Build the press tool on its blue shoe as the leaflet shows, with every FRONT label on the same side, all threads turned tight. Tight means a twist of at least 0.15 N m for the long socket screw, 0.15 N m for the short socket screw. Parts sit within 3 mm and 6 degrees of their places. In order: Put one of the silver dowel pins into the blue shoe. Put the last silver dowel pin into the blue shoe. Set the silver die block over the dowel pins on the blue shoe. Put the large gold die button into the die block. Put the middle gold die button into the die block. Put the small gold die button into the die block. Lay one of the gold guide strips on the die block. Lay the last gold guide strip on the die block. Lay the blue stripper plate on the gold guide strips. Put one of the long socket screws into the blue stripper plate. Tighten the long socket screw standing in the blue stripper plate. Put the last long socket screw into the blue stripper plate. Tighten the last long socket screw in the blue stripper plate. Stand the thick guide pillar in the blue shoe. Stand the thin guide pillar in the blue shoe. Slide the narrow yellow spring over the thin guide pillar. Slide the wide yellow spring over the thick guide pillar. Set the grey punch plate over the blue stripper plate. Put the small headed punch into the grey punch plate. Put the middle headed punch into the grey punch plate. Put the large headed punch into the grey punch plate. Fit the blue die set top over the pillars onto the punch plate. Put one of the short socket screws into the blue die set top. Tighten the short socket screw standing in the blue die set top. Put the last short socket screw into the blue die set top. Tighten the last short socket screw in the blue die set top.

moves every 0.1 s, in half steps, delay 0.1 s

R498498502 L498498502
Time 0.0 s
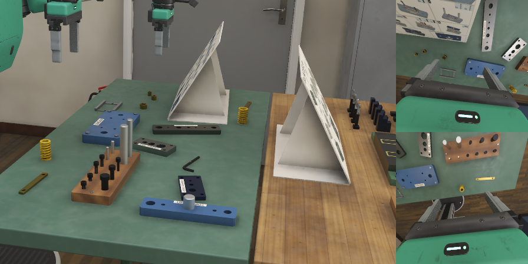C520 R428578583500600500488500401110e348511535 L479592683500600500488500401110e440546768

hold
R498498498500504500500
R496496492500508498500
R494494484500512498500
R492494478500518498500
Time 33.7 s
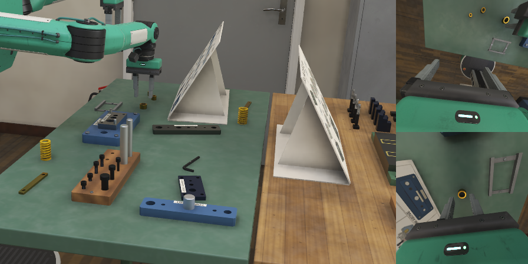C520 R463638708500600501401500512038e431574620 L431592755500600500488500401110e385558833

hold
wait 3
L498498496
hold
hold
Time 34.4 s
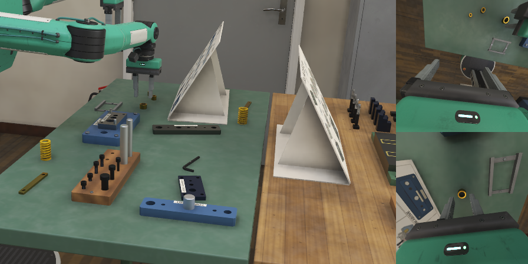C520 R463638707500600501401500512038e431574620 L431592754500600500488500401110e385558833

hold
R498514500
R498530500
R498536500
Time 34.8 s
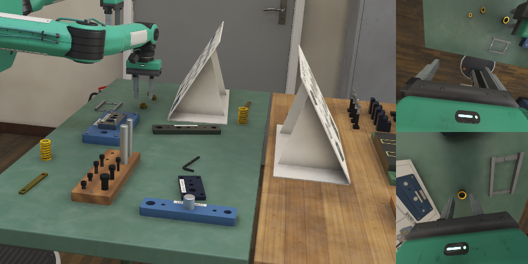C520 R463641708500600501401500512038e431576621 L431592754500600500488500401110e385558833

R498530498
R498516498
hold
hold
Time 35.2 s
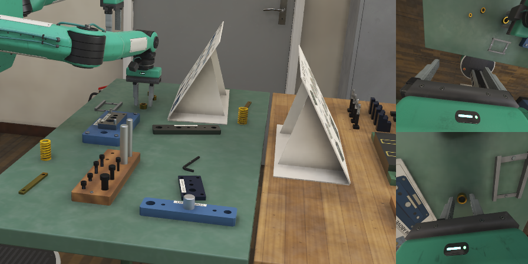C520 R463645708500600501401500512038e430578621 L431592754500600500488500401110e385558833

R498498498500500500462
hold
hold
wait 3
R498480498
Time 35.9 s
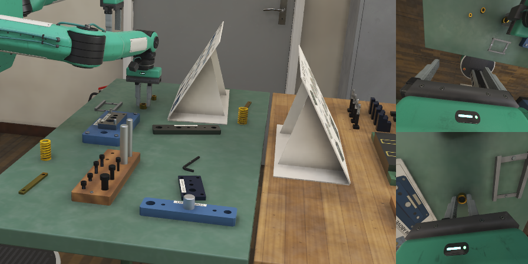C520 R463645708500600501401500512024e430578621 L431592754500600500488500401110e385558833

R496460492
R490442470500498500500
R483438444500496500500
R477452418500492500500
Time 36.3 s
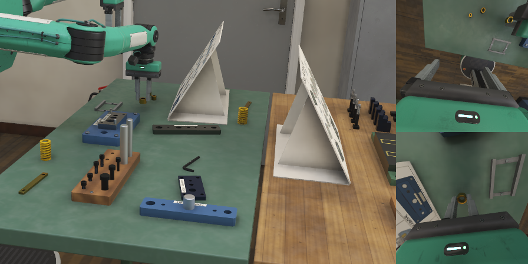C520 R462637704500600501401500511024e431573614 L431592754500600500488500401110e385558833

R471470402500490500500
R469480396500490502500
R471480394500490502500
R471480394498490500500
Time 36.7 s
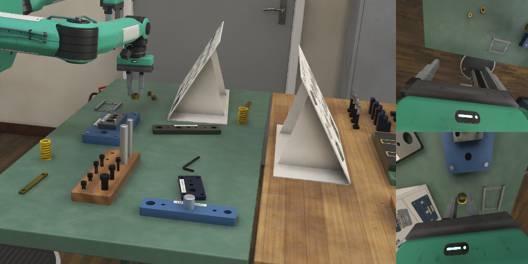C520 R457630684500600501400500504024e428570592 L431592754500600500488500401110e385558833

R469482394498488500500
R469482394500488502500e463484406
R469482394500490502500
R469482394498490502500
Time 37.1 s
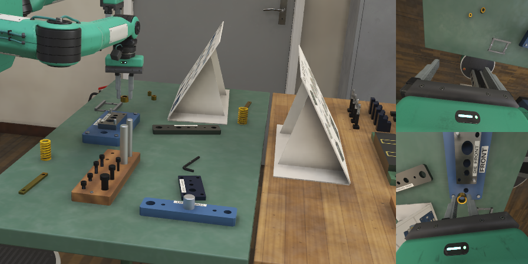C520 R451626662500600501400500496024e420566571 L431592754500600500488500401110e385558833

R471490400498490500500
R479514422500492500500
R485536446500494502500
R490542472
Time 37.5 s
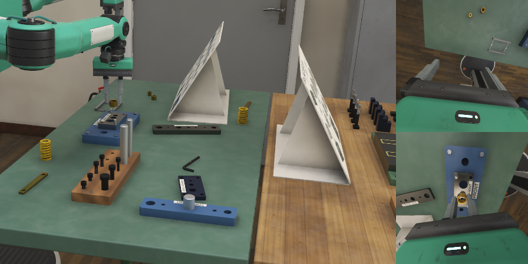C520 R446627643500600501401500490024e411568556 L431591754500600500488500401110e385558833

R496532490
R498516498
hold
hold
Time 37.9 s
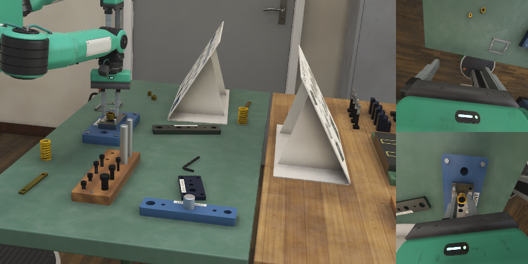C520 R445633641499600501401499489024e410570555 L431592754500600500488500401110e385558833

hold
hold
R498506500500500498500
R496512500
R496512500
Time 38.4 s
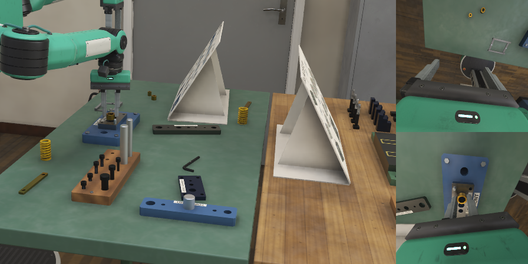C520 R445634641500600500401500489024e410571556 L431592754500600500488500401110e385558833

R498510498
R498512498
R498510498
R498506500
